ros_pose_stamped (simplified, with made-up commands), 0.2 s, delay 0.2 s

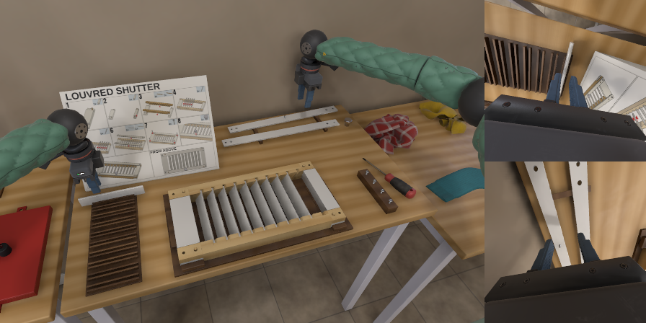R 997 -308 108, 0 0 -100, -100 -3 0, 47. L 809 420 75, 0 0 -100, 100 -1 0, 17. Base. Camera 139 193 736, 68 -21 -70, -29 -96 1
right_pose: {position: {x: 0.9967, y: -0.3075, z: 0.1080}, orientation: {x: 0.718, y: -0.696, z: -0.003, w: 0.000}}
right_gripper: {position: 0.0468}
left_pose: {position: {x: 0.8086, y: 0.4204, z: 0.0753}, orientation: {x: -0.709, y: -0.705, z: 0.001, w: 0.001}}
left_gripper: {position: 0.0169}
base: {forward: 0.0000, left: 0.0000, turn_left: 0.000}

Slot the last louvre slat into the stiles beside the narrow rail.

right_pose: {position: {x: 0.9969, y: -0.3075, z: 0.1078}, orientation: {x: 0.718, y: -0.696, z: -0.004, w: -0.001}}
left_pose: {position: {x: 0.8087, y: 0.4218, z: 0.0619}, orientation: {x: -0.709, y: -0.705, z: 0.001, w: 0.001}}
